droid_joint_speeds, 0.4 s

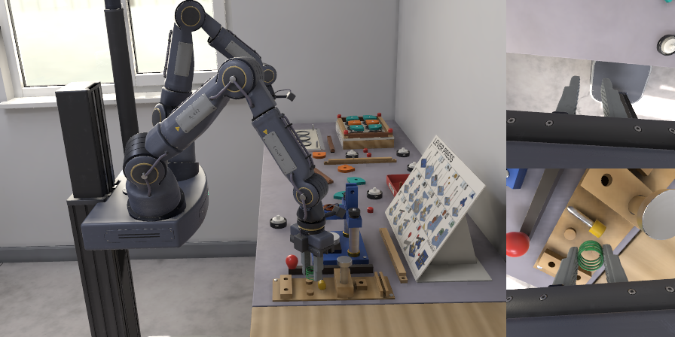R joints -6 51 -35 96 12 34 -65, 478 -327 56, 0 0 -100, 62 -78 0, 31. L joints -53 24 -71 118 4 49 -18, 367 275 227, 0 0 -100, 0 -100 0, 28. Torso joints 578. Base. Camera 406 -1514 772, -5 94 -34, 100 3 -5

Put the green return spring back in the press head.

[-0.57, -0.11, -0.18, -0.05, -0.01, 0.35, 0.60, 0.74, 0.00, 0.00, 0.00, 0.00, 0.00, 0.00, 0.00, 0.75, 0.000, 0.000, 0.000, 0.000]
